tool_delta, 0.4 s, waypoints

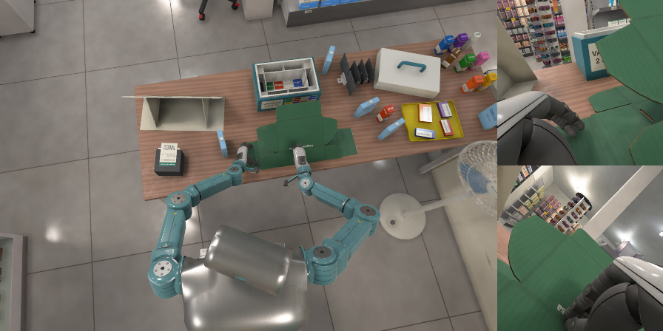R 221 1428 521, -5 79 61, -7 -61 79, 0, tips 14 38 123, 22 47 124, 4 49 124. L 25 1481 511, 50 84 22, 27 9 -96, 60, tips 21 -13 124, 21 -89 126, 6 -87 124. Base. Camera 2278, 0 96 30, 100 0 0

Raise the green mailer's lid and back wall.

R500499522502500500500t504529486i498485491m501491496 L492505513498499499509t493507500i500500500m498498502 B500500500
